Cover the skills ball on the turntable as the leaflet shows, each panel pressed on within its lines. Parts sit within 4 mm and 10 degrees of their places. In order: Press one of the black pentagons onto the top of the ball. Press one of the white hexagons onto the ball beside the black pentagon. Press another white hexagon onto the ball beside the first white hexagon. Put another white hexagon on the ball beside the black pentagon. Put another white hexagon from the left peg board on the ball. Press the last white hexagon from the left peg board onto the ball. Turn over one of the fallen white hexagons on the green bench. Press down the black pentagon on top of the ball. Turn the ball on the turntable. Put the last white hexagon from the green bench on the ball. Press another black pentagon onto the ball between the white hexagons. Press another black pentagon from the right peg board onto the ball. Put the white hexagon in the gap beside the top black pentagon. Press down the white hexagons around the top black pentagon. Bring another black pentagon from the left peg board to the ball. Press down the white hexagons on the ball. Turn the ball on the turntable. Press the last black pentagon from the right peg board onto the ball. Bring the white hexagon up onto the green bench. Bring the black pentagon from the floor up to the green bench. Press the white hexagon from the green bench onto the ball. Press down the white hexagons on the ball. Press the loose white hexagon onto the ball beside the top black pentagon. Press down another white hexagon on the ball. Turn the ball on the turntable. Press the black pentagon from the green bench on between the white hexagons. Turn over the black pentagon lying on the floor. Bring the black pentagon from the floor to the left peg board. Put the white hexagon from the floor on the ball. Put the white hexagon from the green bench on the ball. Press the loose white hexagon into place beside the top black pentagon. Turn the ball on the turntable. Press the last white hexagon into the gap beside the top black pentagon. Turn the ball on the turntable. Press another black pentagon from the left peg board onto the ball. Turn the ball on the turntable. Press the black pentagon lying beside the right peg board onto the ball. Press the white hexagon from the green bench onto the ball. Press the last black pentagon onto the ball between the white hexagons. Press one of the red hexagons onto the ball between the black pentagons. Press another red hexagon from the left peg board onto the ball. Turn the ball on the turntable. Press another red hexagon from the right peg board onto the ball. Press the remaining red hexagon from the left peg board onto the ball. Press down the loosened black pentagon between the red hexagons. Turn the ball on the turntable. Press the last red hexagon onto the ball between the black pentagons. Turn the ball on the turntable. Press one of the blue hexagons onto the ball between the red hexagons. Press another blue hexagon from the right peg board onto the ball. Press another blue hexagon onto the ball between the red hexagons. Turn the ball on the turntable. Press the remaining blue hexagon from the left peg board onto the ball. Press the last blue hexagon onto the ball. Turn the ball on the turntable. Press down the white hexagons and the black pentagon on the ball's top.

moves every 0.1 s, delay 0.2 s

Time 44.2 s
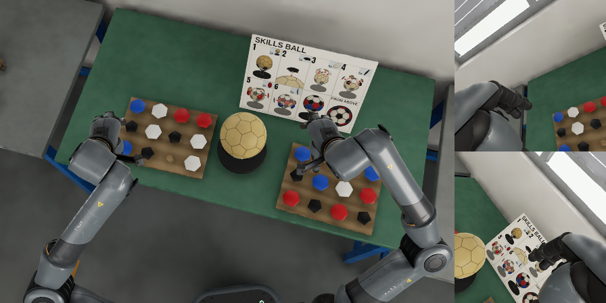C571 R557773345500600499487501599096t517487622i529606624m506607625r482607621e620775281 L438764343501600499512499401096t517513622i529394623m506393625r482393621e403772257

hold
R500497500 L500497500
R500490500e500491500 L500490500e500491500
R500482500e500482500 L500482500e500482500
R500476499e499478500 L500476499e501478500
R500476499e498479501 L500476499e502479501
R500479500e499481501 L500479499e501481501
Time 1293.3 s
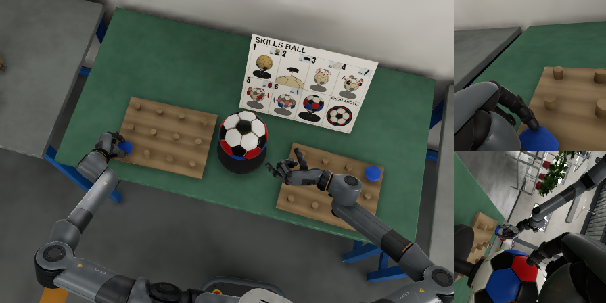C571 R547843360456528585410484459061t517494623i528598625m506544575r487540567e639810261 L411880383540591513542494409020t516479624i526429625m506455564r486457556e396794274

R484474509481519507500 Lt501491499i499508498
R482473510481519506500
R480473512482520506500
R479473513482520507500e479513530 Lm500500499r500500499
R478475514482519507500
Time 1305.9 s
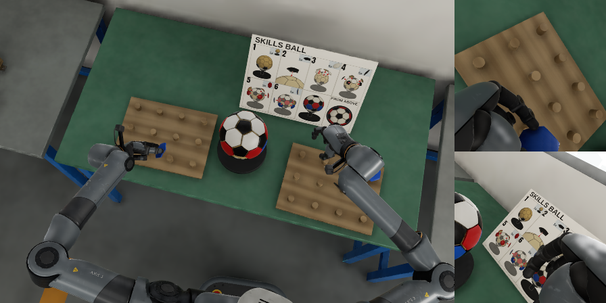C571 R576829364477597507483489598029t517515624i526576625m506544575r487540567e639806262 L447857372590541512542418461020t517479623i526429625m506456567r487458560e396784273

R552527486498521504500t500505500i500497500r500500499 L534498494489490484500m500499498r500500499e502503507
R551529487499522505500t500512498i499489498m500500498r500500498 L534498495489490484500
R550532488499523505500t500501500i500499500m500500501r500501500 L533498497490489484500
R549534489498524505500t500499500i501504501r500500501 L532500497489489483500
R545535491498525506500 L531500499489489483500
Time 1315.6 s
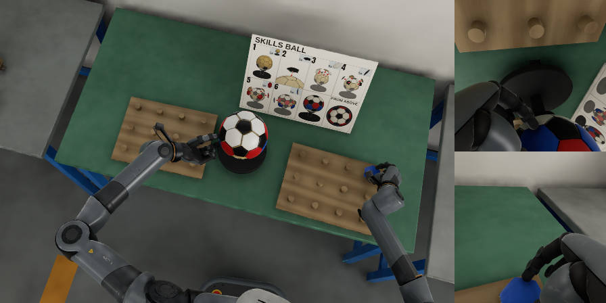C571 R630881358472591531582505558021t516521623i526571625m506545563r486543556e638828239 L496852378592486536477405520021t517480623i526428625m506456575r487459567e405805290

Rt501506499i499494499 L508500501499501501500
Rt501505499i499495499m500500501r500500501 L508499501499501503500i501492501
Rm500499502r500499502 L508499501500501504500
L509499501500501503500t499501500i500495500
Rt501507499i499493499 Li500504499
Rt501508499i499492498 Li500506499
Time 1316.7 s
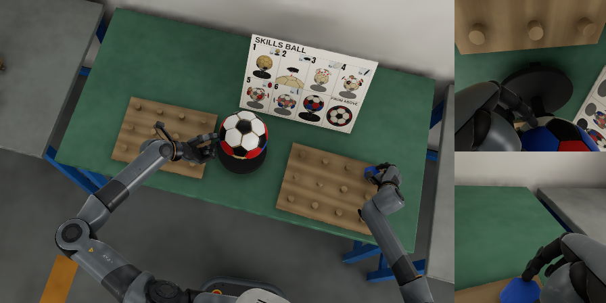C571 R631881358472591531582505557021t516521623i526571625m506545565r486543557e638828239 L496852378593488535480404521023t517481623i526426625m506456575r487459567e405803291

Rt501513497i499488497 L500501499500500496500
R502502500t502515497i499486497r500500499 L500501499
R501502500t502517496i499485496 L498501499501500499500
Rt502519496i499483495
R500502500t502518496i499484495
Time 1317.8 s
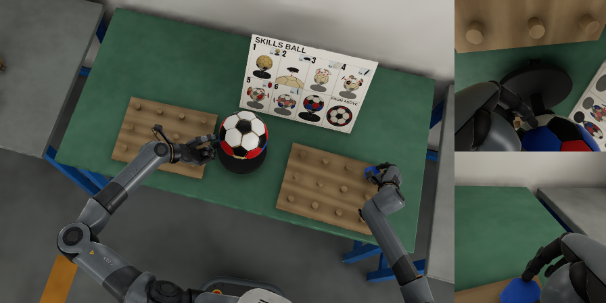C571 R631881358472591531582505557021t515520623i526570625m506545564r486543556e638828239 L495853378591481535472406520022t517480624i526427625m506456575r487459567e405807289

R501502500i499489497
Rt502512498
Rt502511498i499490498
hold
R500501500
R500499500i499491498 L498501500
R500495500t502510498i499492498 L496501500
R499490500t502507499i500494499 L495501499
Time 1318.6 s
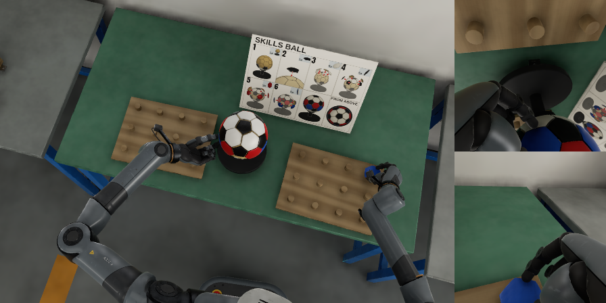C571 R631881358472591531582505558021t515521624i526570625m506545564r486543556e638828239 L495853378591481536472406520022t517480624i526427625m506456575r487459567e405807289

R495483499500498497500t502504499i500497499m500500501r500500501 L494501499e499496500
R490477498501495494500m500499503r500499503 L492501499500501501500
R484475497501491490500m500499504 L489500500500501503500
R477476496501488485500t501505499i500495499r500499503e506486500 L485499500500500506500t500501500
R471476495501486481500t501507499i500493499m500501500r500500501 L483497502501500510500t500507500i500494500
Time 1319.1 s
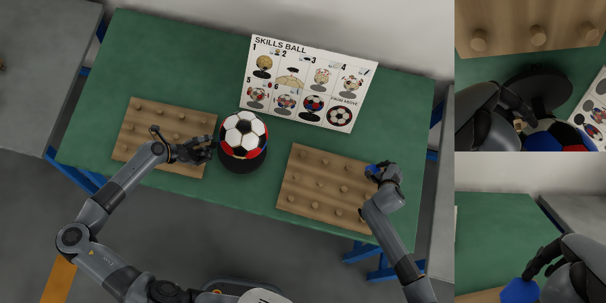C571 R629874358475592531580502560021t516521623i526571625m506545565r486542557e639825239 L492854378592481535473406520022t517480624i526427625m506456575r487459567e404806288

R465478493501484480500t501508499i499492498m500501498r500501499 L484495503502501514500t500512500i501489500
R461480493501483480500m500500497r500501498 L484493505502501516500t500511500i501489500
R458481492501483479500t501510499i499490498m500500498r500501497 L483491506502501518500
R454482492501483479500t501508499i499493499m500500498 L482490508503501519500
R450484491501483480500t501509498i499492498e496502518 L483489509503500519500
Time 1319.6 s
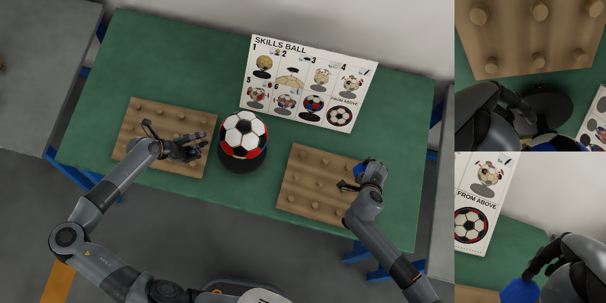C571 R613861355500596529556476579021t516520623i526571625m506545565r487542559e641820240 L484852379594500534493402517036t517490624i527417625m506456575r487459567e402797288

R448486491500483480500t501508499i499493499e493505523 L484488510502500519500
R446488491500483479500t501507499i499494499e490509526 L484488511502501519500
R445489491501483479500t502506499e486511530 L484488512503501519500
R444490491501483480500m500500501r500500501e483512532 L485488513503501518500
R443491491501483480500t501504500i499495499m500500502r500499501e479511535 L486487513502501518500
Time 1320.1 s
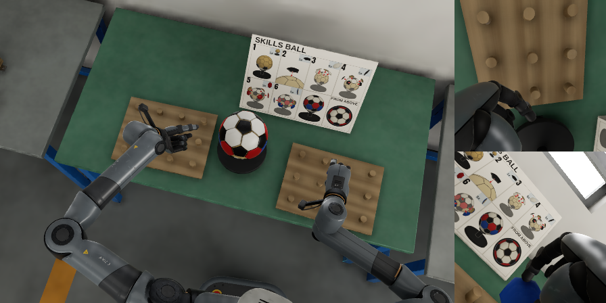C571 R586852350528589535515460590020t516521623i526571625m506545563r486543557e638823251 L474848384589532533529405512041t516493624i527415625m506456575r487459567e403788289

R444492492501483479500i500496499r500499502e476509537 L486487513502500519500
R445494493501483479500m500499502r500499502e473507537 L487488514503500519500
R445495493501484480500t501504499m500499502r500499502e471504537 L488489514503501519500
R447496494501483480500i500497499m500499502r500499502 L489489514503501519500
R449498496500483480500m500500502 L490490514502501519500
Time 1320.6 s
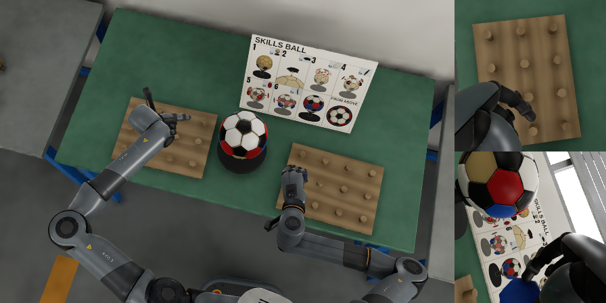C571 R556847346547573550469461587020t516521624i526570625m506545565r487542558e626828270 L465842391573559534561421507041t516493624i527415625m506456575r487459567e407785294

R452499497500483480500 L490491514502501519500
R455500498501483480500t501508499i499492499r500501500e473491527 L491493514503501519500
R459501500501483480500t501512498i499488498m500501498r500501498e476487525 L493494513503501519500
R463502501501483479500t502514497i499486496m500500497e479486521 L494495512503500518500
R469503503501483479500t502515497i499485496m500500497r500501498e483485517 L495498512503500518500
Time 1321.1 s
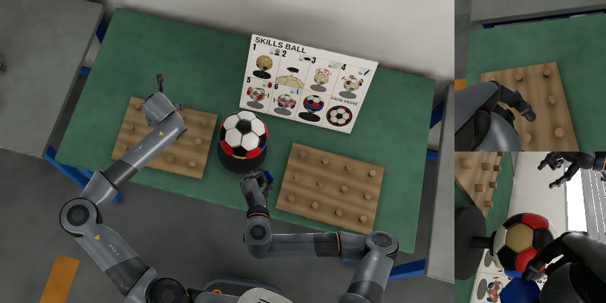C571 R529845344553551568431479570020t516521623i526571625m506544568r487541560e609827288 L458837399548580536585448502041t516493624i527415625m506456575r487459567e413784301

R473504506500483480500t502513497i499487496m500500498r500501498e488483515 L496500512503501519500
R479505508500484481500t502511498i499489497m500501498 L497501510502501518500
R486505509501485483500t502510498i499491497 L498502509502501516500
R492505510501487485500t502509499i499492498 L498505507502500514500
R496505511500490488500 L500505506502500511500
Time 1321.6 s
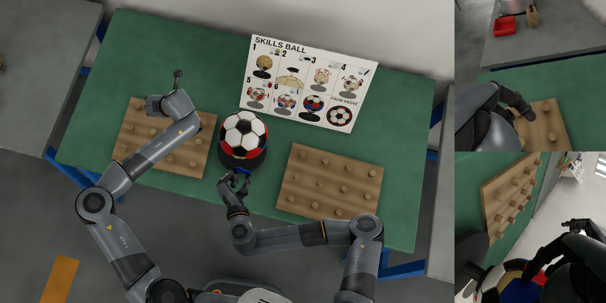C571 R512846347545529584411511544020t515521623i526570625m506545564r486543557e600819297 L454836406519590540598480499041t516493624i527415625m506456575r487459567e421785309

R499505511500493492500t502513498i499488498 L501506505502500508500
R502505512500496496500t502509498i499491498 L500507504501500505500e506501504
R502504508500498498500t502505499i500495499 L500505503
R501501503t502504499i500496499m500499502r500499501 L500502501500500501500
Rt502504499i500497499m500499503r500499502
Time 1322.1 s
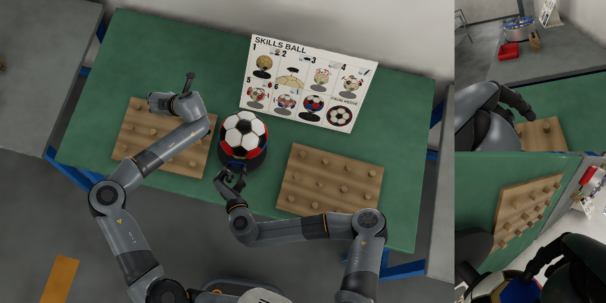C571 R509849354535520591409528529020t515521624i526571625m506545563r486543557e601812299 L453840409502591542600499498041t516493624i527415625m506456575r487459567e427787313

Rm500499503r500499503
R500500500t501505499i500495499
Rt501507499i500493499r500500501
R500501500t501508499i500492498m500501498r500501498
R500504503501501500500
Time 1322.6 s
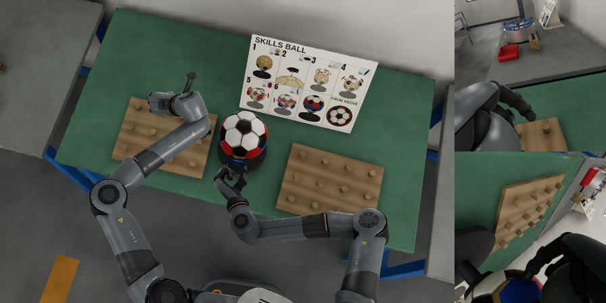C571 R510849354535520592409529529020t517521623i526571625m506544567r487542560e601812299 L453840410501591542600500498041t516493624i527415625m506456575r487459567e427787313

R501508506503502500500r500501498
R501509507504502500500m500500499r500500498
R500506506504501500500
R500502505
R501500503
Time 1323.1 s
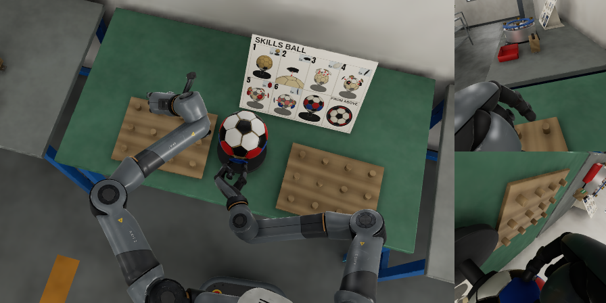C571 R510852357537516591409528532021t516520623i526571625m506545565r486543557e599814299 L453840410501591542600499498041t516493624i527415625m506456575r487459567e427787313

hold
hold
R500500500
R500500501500501500500
R500499501
R500499501499501500500
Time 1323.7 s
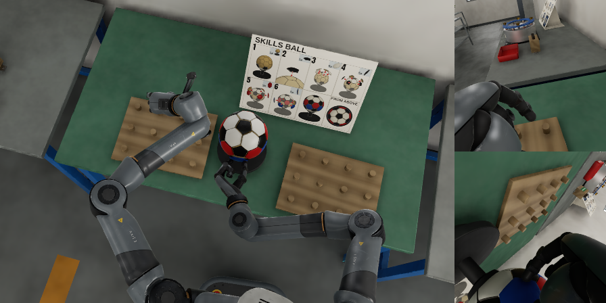C571 R510853358537515592409527532021t516520623i526571625m506545564r486542556e599814299 L453840410501591542600499498041t516493624i527415625m506456575r487459567e427787313

R500499502
R500499502
R500499502
hold
R501499502
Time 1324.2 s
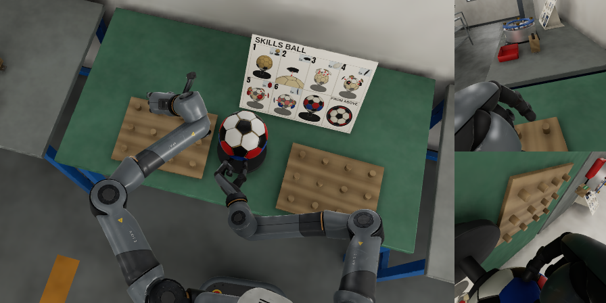C571 R510852359539515591410528534021t516520623i526571625m506545564r486542556e598814299 L453840410501591542600499498041t516493624i527415625m506456575r487459567e427787313

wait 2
Rm500500499
Rt501510498i499491498
Rt501512498i499489498
Rt502514497i499487497
R500499501501499500500
R501500501504498499500t501512498i499489497
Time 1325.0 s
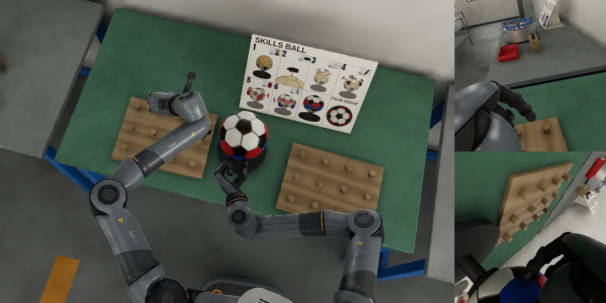C571 R510852360539515591410528534021t516521623i526571625m506545563r486542556e598814299 L453840409501591542600499498041t516493624i527415625m506456575r487459567e427787313

R501501501507496498500t501509499i499492499
R501501500509495497500t501507499i500494499
R501501500509496497500t501505499i500496499m500500501r500500501e502498501
R501501501506497498500t501504499i500497499m500500503r500499502
Rt501503500m500499504r500499503
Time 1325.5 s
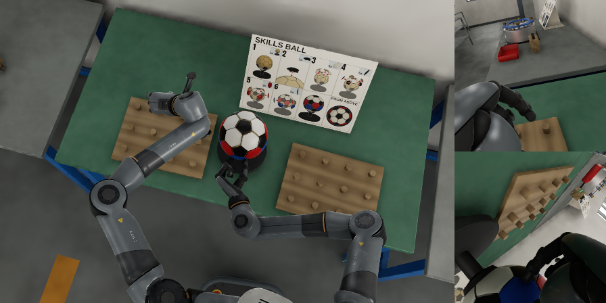C571 R511852359533505594409527531020t516521624i526571625m506545563r486542556e600815299 L453840409501591542600499498041t516493624i527415625m506456575r487459567e427787313

Rt501503500i500498500m500499504r500499504
Rt500502500m500499503r500499504
Ri500499500m500500503
Rt500501500m500500503r500500503
Rt501500500i500501500m500500504r500500504
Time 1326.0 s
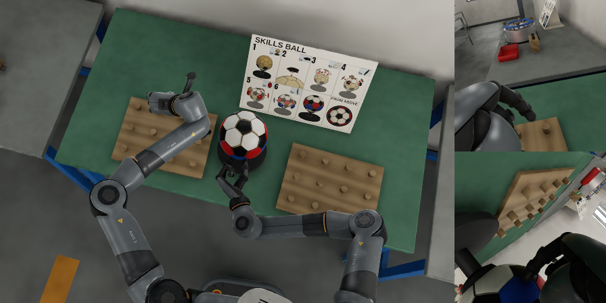C571 R511853359532501595409527530020t517520624i526571625m506543568r487541561e600814299 L453840409501591542600499498041t516493624i527415625m506456575r487459567e427788313

Rt500499500i500502500m500500505r500499504
R500500501i500503500
Rr500500502
Ri500503500
Ri500503501
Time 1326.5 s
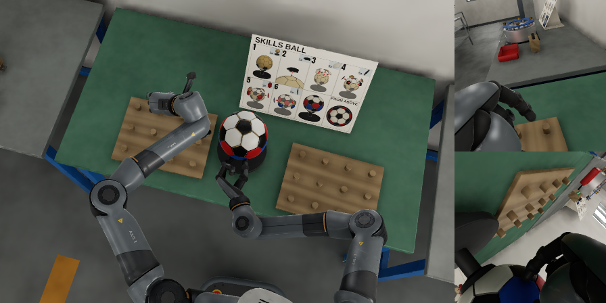C571 R510853360532501595409527530021t517520624i526571624m506544575r487540567e600814299 L453840409501591542600499498041t516493624i527415625m506456575r487459567e427788313

R500500502t500499500i500504501
R501499503499499500500
R502499504499498500500
R502499505499498500500i501504501
R502499506499498500500
R502499507i500505500
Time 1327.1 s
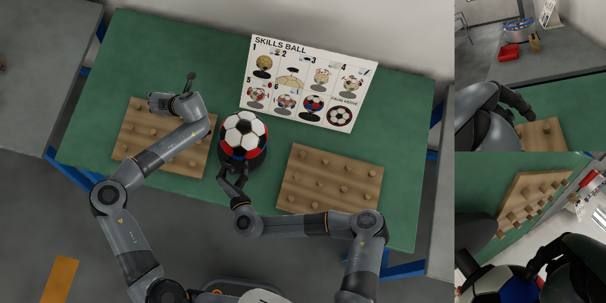C571 R510852360529502596408528528021t517520623i526572625m506544575r487540567e601813299 L453840409501591542600499498041t516493624i527415625m506456575r487459567e427788313

Rt499499500
hold
R502499507i501505501
Ri500503501
R502499507500499500500t499500500i500501500m500500499r500500499
R502499507499498500500
R502499508499497500500i500501500r500500498
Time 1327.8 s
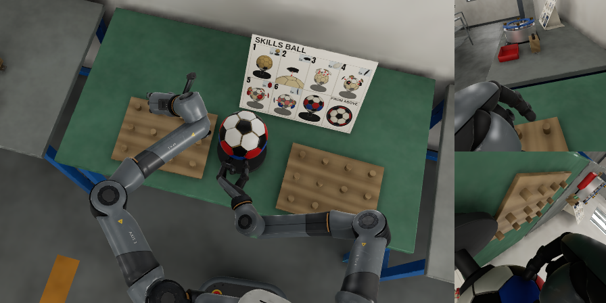C571 R511852360528503596408528526022t517520623i526572625m506544575r487540567e602813299 L453840409501591542600499498041t516493624i527415625m506456575r487459567e427788313

Rm500500499
Ri500499500
Ri500499500
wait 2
R502501505500501500500
R501501503501503500500
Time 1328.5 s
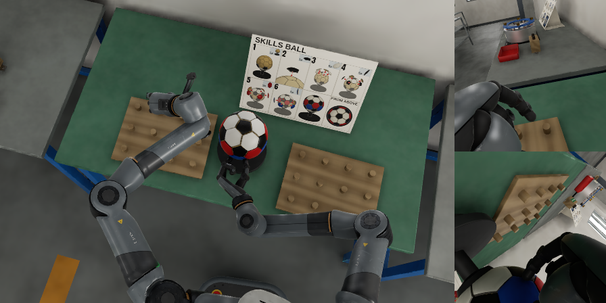C571 R510852360526504597407528524023t518519623i526572624m506544573r487540565e603812299 L453840409501591542600499498041t516493624i527415625m506456575r487459567e427788313

R500502501502503500500
R500502499502503500500
R500502498
R500501497500501500500
hold
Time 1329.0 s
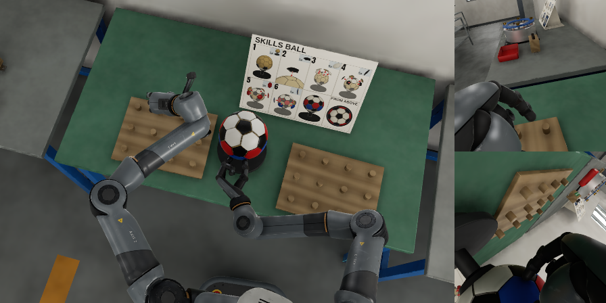C571 R510852359531501595408527529022t517519623i526572624m506544573r487540565e600814299 L453840410501591542600499498041t516493624i527415625m506456575r487459567e427788313

Ri500501500m500500502r500500502
hold
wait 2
R500500498t500499500i500501500 L502499499500502501500t500501500i500499500
R500500497 L503497498500505501500t501507500i501493500
R499501496 L505495497500509502500t500512500i501488500
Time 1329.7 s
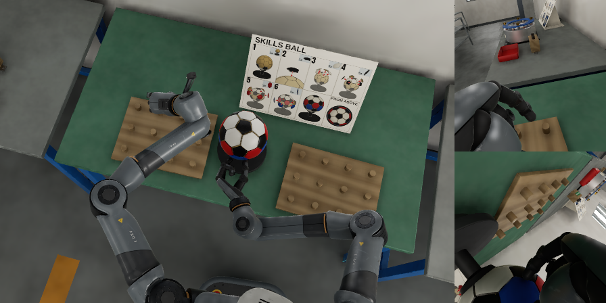C571 R510853359531501595408527530022t517520623i526573625m506544575r487540567e600815299 L453840410501591542600499498041t516493624i527415625m506456575r487459567e427788313

R499501494 L507494497500513503500t500512500i501488500
R499501491 L508493496500517504500
R500501490498501501500 L510493495500521504500
R503499488495501503500 L512491494500524505500
R507497488492502505500t500496500i500503500 L514488494500526505500e484490486
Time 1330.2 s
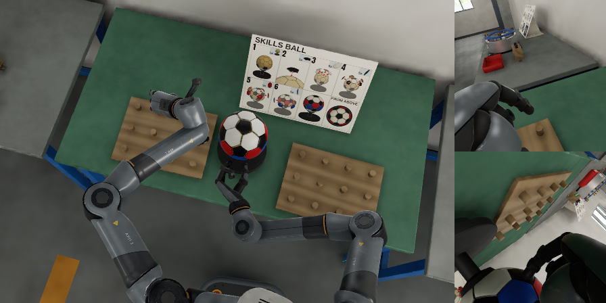C571 R510853356531501595408527530024t516519623i526574625m506544575r487540567e600816298 L456838408505591541597504478061t516506624i528401625m506456575r487459567e423786310

R511495490488503507500t500491500i501509500 L517487493500526505500e486487486
R515493494485504509500t500489500i501511500 L519486492500527506500
R521491498482504510500 L521486491500527506500
R525488500481505510500e528483489 L522484491500526505500
R529487503481505511500e529478487 L523484491500526505500
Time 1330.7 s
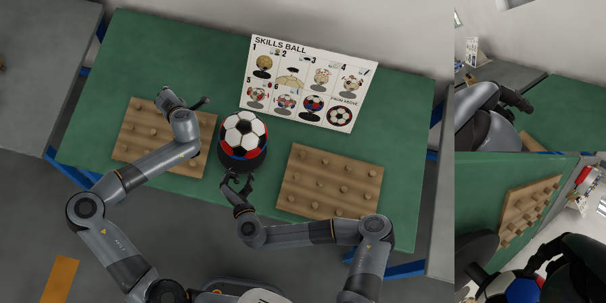C571 R515852350534522591407522529035t516512623i527582625m506544575r487540567e607815295 L465832404515592536575514435061t516506624i528401625m506456575r487459567e415781303

R532486505481505511500 L523484490500527505500
R535485508480505511500 L524485490500527505500
R536485510481504511500 L525485490500526506500
R536486510482504510500 L525486490500526506500
R536487511483505510500 L525486491500526505500
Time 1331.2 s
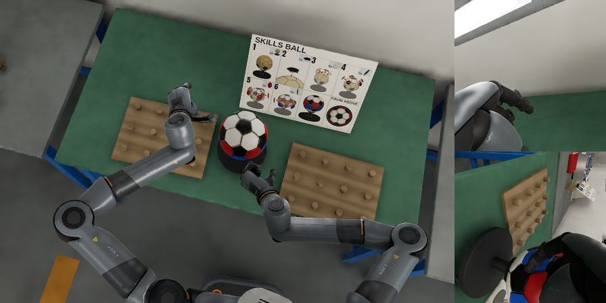C571 R531846352533560573406514531041t516507623i527585625m506544575r487540567e623803287 L478823399521594527531520407061t516506624i528401625m506456575r487459567e410777297

R533488511484504509500 L525486491500526505500
R531490511485504508500 L525487490500527506500e504489501
R530490511485504508500 L525489490500527506500e507488504
R529491510486503508500 L525490491500526505500
R528491510486503508500 L524492492500526506500
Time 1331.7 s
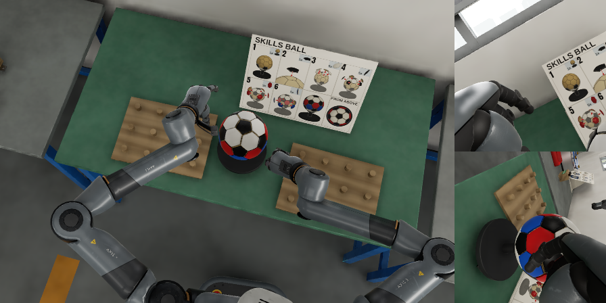C571 R549840357525584548406508534041t516507623i527585625m506544575r487540567e634788276 L492816393522596516480521404061t516506624i528401625m506456575r487459567e411772297

R529493511485504508500 L523494492500526506500
R530493511484504508500 L521495492500526506500
R531494511483504509500 L520498492500526506500
R531494512482504510500e495500508 L520500493500526506500
R531496512481505511500e492501513 L519502493500527506500
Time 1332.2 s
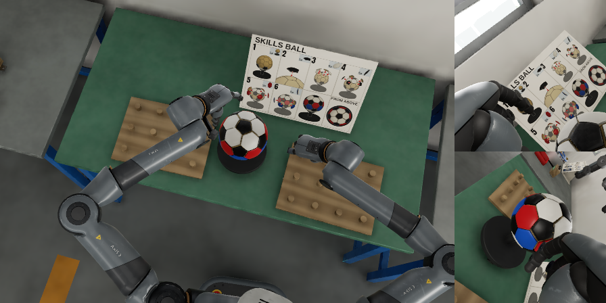C571 R565836362513597522408504539041t516507623i527585625m506544575r487540567e635782273 L505812388517598507435516426061t516506624i528401625m506456575r487459567e417769302

R529499511480505511500 L517505494500527506500
R525501509480505511500 L514508495500526506500
R520504507482504510500 L511510496500524506500
R515506505484504509500 L509512496500522505500
R510507502487503507500 L507513497500518504500e518506511
